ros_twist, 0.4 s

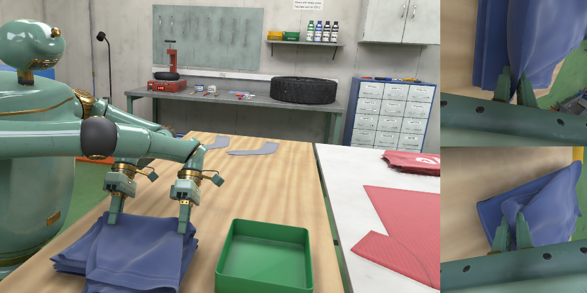R 563 -38 68, 5 -58 -81, -2 -81 58, 9. L 371 -38 65, 6 -57 -82, -1 -82 58, 11. Base. Camera 785 -798 525, -17 95 -28, 98 19 5

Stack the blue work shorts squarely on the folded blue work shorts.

right_twist: {linear: {x: 0.000, y: 0.034, z: -0.027}, angular: {x: -0.01, y: 0.00, z: 0.00}}
right_gripper: {position: 0.005}
left_twist: {linear: {x: -0.001, y: 0.035, z: -0.028}, angular: {x: -0.01, y: 0.00, z: 0.00}}
left_gripper: {position: 0.006}
cmd_vel: {linear: {x: 0.000, y: 0.000}, angular: {z: 0.000}}
